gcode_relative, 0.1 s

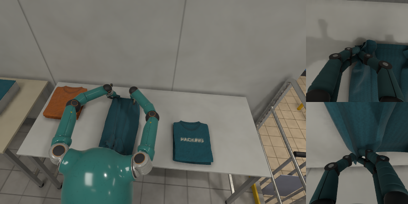R 769 -96 52, 47 -1 -88, -2 100 -2, 1, tips 0 -10 146, 12 9 146, -12 6 147. L 766 109 49, 46 0 -89, 0 -100 0, 0, tips 0 12 144, 12 -1 146, -12 -2 145. Base. Camera -393 -305 1332, 67 4 -74, 10 -99 4

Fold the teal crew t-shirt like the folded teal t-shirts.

T1 G91 G1 X-8.7 Y0.1 Z9.2 A-0.1 B1.0 C0.1 S0.0
T2 G91 G1 X-9.1 Y0.2 Z10.2 A-0.1 B1.1 C0.0 S0.0
